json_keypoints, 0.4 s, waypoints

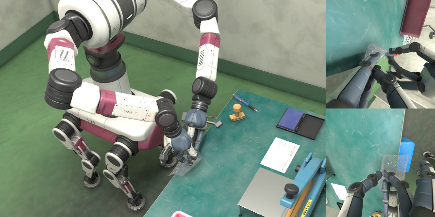R 638 -313 55, 23 7 -97, -97 -7 -24, 0, tips 0 -6 144, 23 91 138, 0 9 150, -23 91 138. L 608 -264 47, 14 -84 -53, 9 -52 85, 0, tips 0 -25 138, 23 -9 156, 0 -33 157, -23 -9 156. Camera 1226 -1113 1268, -46 56 -69, 83 54 -12
{"right": {"points": [609.6, -320.8, 171.0, 647.4, -311.8, 57.1, 628.0, -313.2, 52.3], "thumb": [0.0, -5.5, 144.1], "index": [23.0, 90.9, 138.4], "middle": [0.0, 8.7, 149.9], "ring": [-23.0, 90.8, 137.9]}, "left": {"points": [590.6, -164.0, 110.5, 608.9, -269.5, 55.6, 607.1, -259.1, 38.6], "thumb": [0.0, -25.3, 137.6], "index": [23.0, -9.2, 155.6], "middle": [0.0, -33.0, 156.6], "ring": [-23.0, -9.4, 155.6]}}

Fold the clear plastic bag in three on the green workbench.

{"right": {"points": [611.4, -320.6, 168.6, 655.9, -311.4, 56.2, 623.2, -313.5, 48.2], "thumb": [0.0, -17.8, 144.9], "index": [23.0, 102.1, 129.4], "middle": [0.0, 15.8, 146.6], "ring": [-23.0, 102.1, 130.0]}, "left": {"points": [591.0, -163.9, 107.4, 608.9, -269.5, 52.4, 607.1, -259.1, 35.4], "thumb": [0.0, -35.2, 131.4], "index": [23.0, -9.0, 155.4], "middle": [0.0, -1.7, 153.3], "ring": [-23.0, -9.0, 155.4]}}
